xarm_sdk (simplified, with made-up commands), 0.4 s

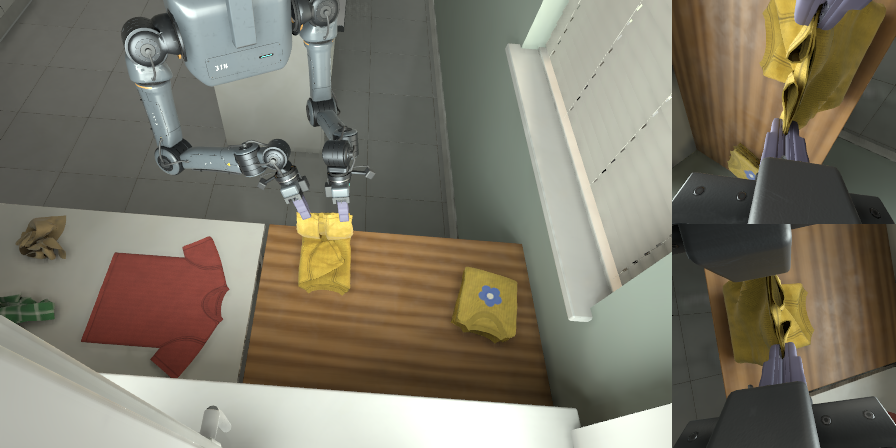R 469 22 986, 53 19 -83, 80 -43 41, 4. L 525 124 988, 43 -4 -90, -80 44 -41, 5. Base. Camera 1150 -259 2093, -47 27 -84, 43 90 5
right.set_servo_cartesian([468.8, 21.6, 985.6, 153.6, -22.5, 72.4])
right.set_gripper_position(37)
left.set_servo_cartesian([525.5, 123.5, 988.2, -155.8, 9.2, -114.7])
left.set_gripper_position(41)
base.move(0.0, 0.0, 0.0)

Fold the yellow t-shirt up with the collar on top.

right.set_servo_cartesian([465.0, 23.4, 984.2, 153.8, -22.5, 72.3])
right.set_gripper_position(9)
left.set_servo_cartesian([522.0, 125.3, 986.6, -155.9, 9.2, -114.8])
left.set_gripper_position(36)
base.move(-1.8, 0.8, 0.0)
